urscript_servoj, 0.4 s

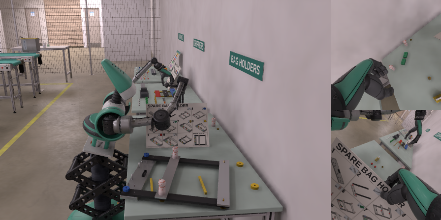R joints 109 12 -57 76 104 -91 -28, 503 79 248, 1 -1 -100, -13 99 -1, 2, tips 15 35 124, 21 53 125, 4 52 124, -12 49 122, -28 52 110. L joints 140 83 -80 85 89 -98 1, 478 516 307, -1 1 -100, -100 0 1, 44, tips 15 -18 125, 21 -76 125, 4 -76 125, -13 -77 121, -28 -78 110. Torso joints 132. Base. Camera 272 -1842 821, 8 95 -30, 100 -8 0
servoj([1.9103, 0.2009, -0.9996, 1.3190, 1.8078, -1.5961, -0.4937]) # right
rq_move(249) # right
set_thumb([0.015, 0.035, 0.124]) # right
set_index([0.021, 0.053, 0.125]) # right
set_middle([0.004, 0.052, 0.124]) # right
set_ring([-0.012, 0.049, 0.122]) # right
set_little([-0.028, 0.052, 0.110]) # right
servoj([2.4506, 1.4554, -1.3951, 1.4803, 1.5484, -1.7020, 0.0141]) # left
rq_move(139) # left
set_thumb([0.015, -0.018, 0.125]) # left
set_index([0.021, -0.076, 0.125]) # left
set_middle([0.004, -0.076, 0.125]) # left
set_ring([-0.013, -0.077, 0.121]) # left
set_little([-0.028, -0.078, 0.110]) # left
set_torso([0.132])
set_base([0.000, 0.000, 0.0000])

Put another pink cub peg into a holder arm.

servoj([1.9095, 0.2441, -0.9721, 1.3444, 1.8268, -1.6238, -0.4962]) # right
rq_move(255) # right
set_thumb([0.017, 0.054, 0.117]) # right
set_index([0.020, 0.042, 0.121]) # right
set_middle([0.004, 0.050, 0.123]) # right
set_little([-0.027, 0.050, 0.109]) # right
rq_move(140) # left
set_thumb([0.015, -0.017, 0.125]) # left
set_middle([0.003, -0.076, 0.125]) # left
set_ring([-0.013, -0.076, 0.121]) # left
set_little([-0.028, -0.079, 0.110]) # left
set_base([0.000, 0.000, 0.0003])
